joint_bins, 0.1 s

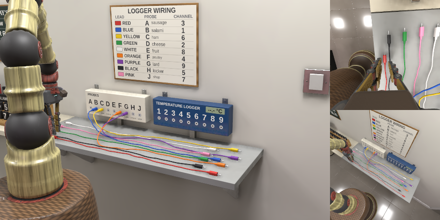R joints -39 6 31 99 1 44 -50, 422 326 47, -1 0 -100, 100 -2 -1, 22. Torso joints 146. Base. Camera -636 -837 549, 83 48 -28, 49 -87 -3

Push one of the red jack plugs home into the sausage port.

128 129 129 128 128 126 128 42 128 128 128 128
